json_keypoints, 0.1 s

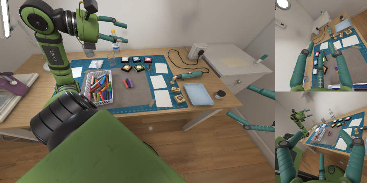R 396 -90 317, 13 99 -7, 99 -13 -3, 102. L 367 333 373, 82 -47 -33, -55 -80 -22, 47. Camera 107 46 527, 46 38 -80, 63 -77 0
{"right": {"points": [380.8, -208.6, 325.3, 335.6, -82.0, 318.9, 456.4, -97.7, 315.3]}, "left": {"points": [268.7, 390.1, 412.7, 348.3, 306.5, 365.7, 385.5, 360.4, 380.7]}}

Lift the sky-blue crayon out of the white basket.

{"right": {"points": [380.6, -208.2, 325.4, 335.4, -81.6, 318.8, 456.3, -97.4, 315.3]}, "left": {"points": [265.5, 419.6, 395.0, 344.6, 345.3, 338.1, 372.8, 385.7, 346.4]}}
